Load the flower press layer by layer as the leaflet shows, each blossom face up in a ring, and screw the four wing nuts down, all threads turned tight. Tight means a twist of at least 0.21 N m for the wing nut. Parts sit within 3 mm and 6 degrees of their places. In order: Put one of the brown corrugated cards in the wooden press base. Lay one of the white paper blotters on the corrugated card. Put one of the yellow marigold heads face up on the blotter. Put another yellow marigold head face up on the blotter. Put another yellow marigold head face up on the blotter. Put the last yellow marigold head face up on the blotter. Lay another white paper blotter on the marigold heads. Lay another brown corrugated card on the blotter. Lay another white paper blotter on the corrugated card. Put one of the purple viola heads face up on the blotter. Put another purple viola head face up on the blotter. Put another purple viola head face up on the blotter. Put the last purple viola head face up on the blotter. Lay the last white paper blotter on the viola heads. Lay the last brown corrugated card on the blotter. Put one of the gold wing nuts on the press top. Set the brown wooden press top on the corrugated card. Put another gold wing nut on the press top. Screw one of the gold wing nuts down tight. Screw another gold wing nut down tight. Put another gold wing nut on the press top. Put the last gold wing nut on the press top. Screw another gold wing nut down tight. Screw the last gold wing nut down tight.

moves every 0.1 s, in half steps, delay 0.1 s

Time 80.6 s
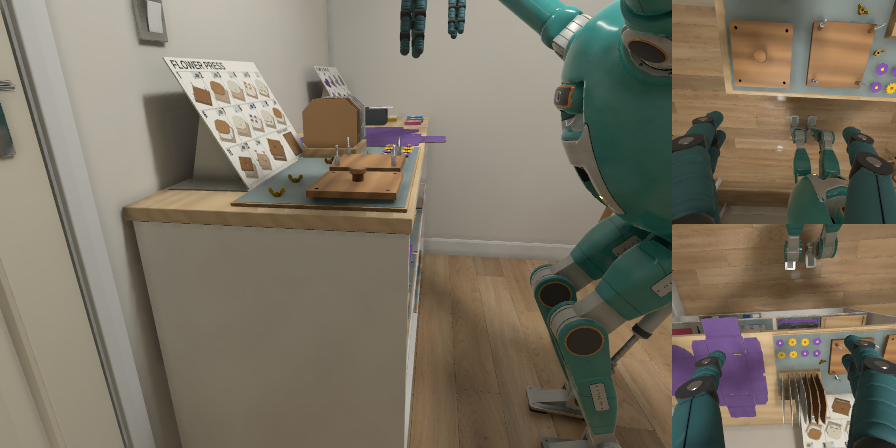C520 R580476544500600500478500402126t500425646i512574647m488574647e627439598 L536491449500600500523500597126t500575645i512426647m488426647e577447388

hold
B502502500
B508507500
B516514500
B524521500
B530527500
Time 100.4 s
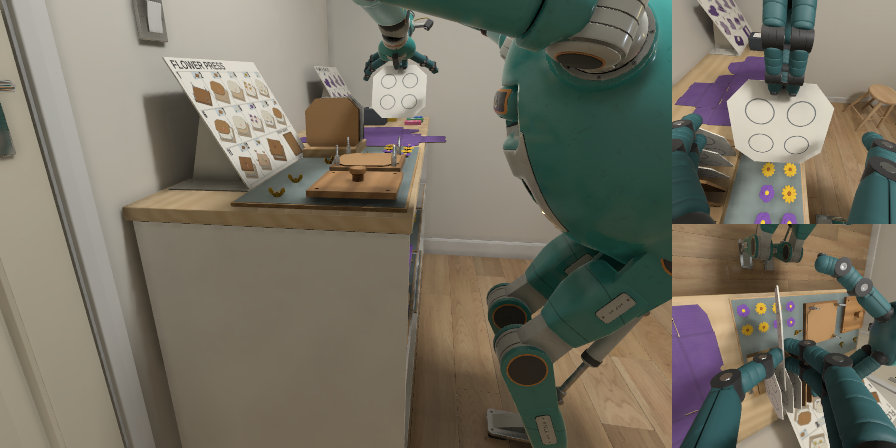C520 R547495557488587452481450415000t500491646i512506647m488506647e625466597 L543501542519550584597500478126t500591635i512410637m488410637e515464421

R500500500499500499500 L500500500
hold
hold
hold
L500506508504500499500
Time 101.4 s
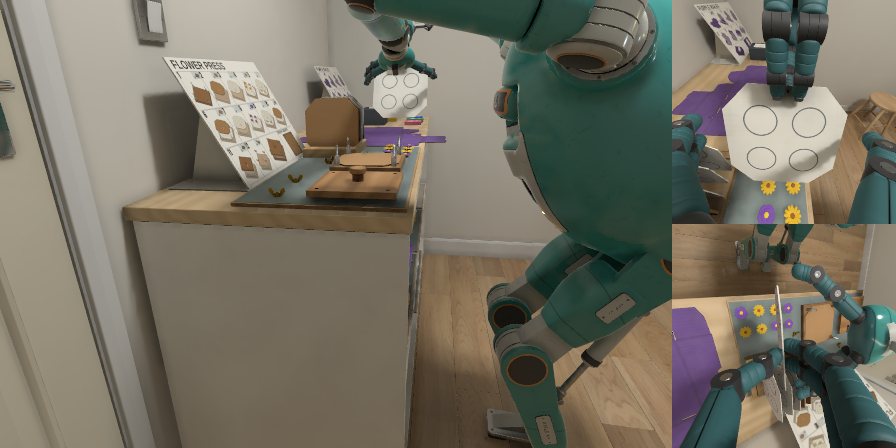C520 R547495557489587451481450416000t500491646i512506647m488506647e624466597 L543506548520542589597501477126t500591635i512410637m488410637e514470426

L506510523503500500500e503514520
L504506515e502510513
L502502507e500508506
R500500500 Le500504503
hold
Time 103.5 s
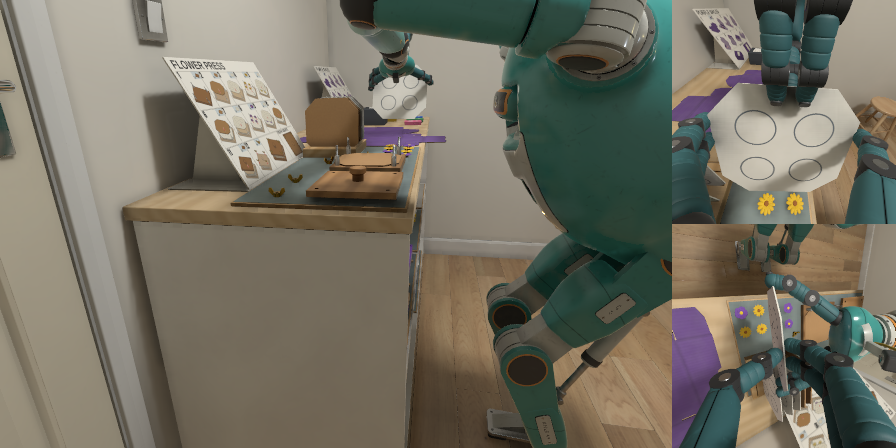C520 R548495557489587451481450416002t500489646i512508647m488509647e624466597 L544508553520540589597501477126t500583641i512418642m488418642e514473429

Ri500506500m500506500
Ri500505499m500504499
hold
hold
hold
R500492503503496500500 L499506496
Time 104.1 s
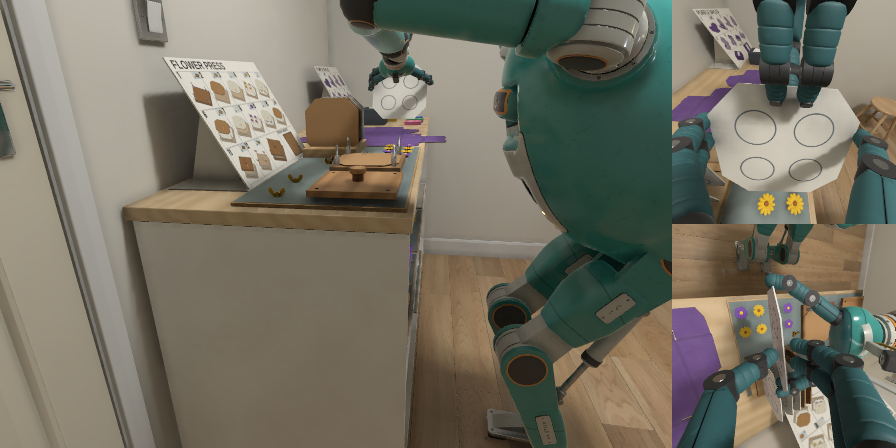C520 R548495557489587451481450416012t500485646i512514646m488514647e624466597 L544508553520540589597501477126t500583641i512418642m488418642e514473429

R499484504508492500500t500500499 L497512489499500501500
R493480499523482500500 L490516470489500503500
R489482492535470501500i500499500 L484520448479500505500
R483488480547456501500 L476520424466498506500
R480502472552446501500 L470522401455500509500
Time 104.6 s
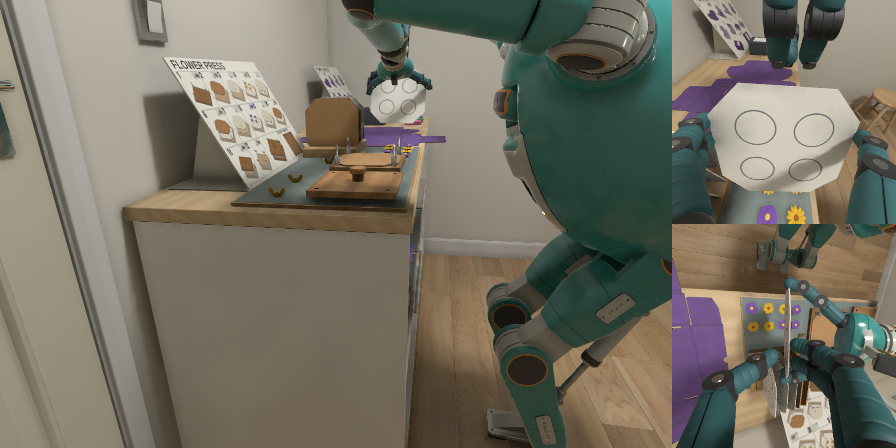C520 R546491557496595468497468405012t500485645i512514646m488514647e613461595 L541512544518550584598501478126t500583641i512418642m488418642e514465422

R481528471547440504500e436472483 L467518390448502511500e505458446
R483552475534434505500e457484486 L466518389445502511500e509460456
R486578480518426504500 L463524394444500512500e511464474
R487600482507422501500 L458534403441500512500e511470491
R487610482501420501500 L448542416437500514500
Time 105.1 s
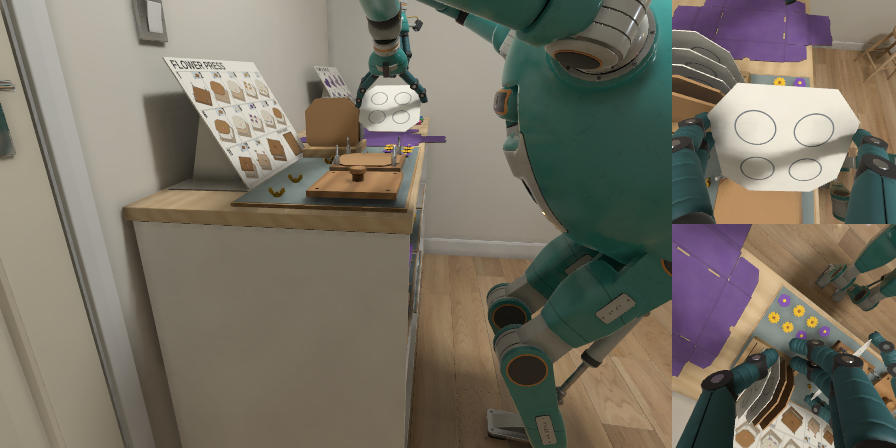C520 R541505550500600500556500417011t500485645i512514646m488514647e601459593 L531519514511585551598501478126t500583641i512418642m488418642e516455412

R487612485500420500500 L448552427437502514500
R490608487500426500500 L457550444444502512500
R491600489499436501500 L467546462455500512500
R494582492499456501500 L480534480470500508500
R497564494499474501500 L491522492485500504500
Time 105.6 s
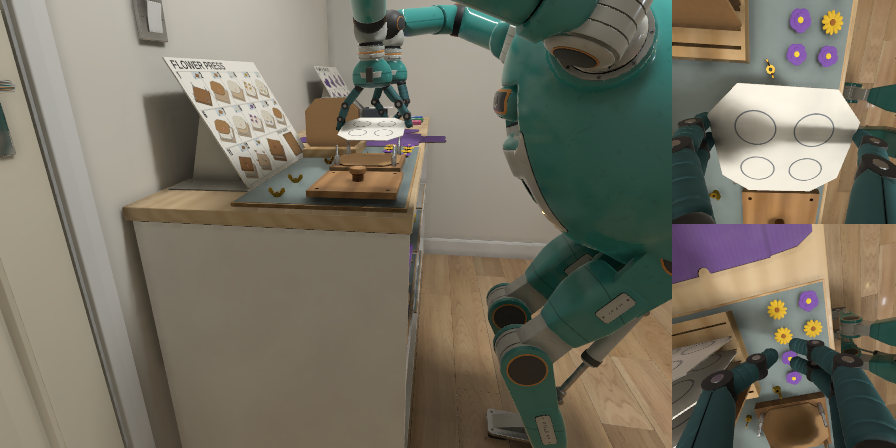C520 R538534547500600500596500470011t500485645i512514646m488514647e594466594 L520532497501600505597500478126t500583641i512418642m488418642e518455423

R499542496500488500500 L497512497
R500524500
R500510500
R500504500
hold
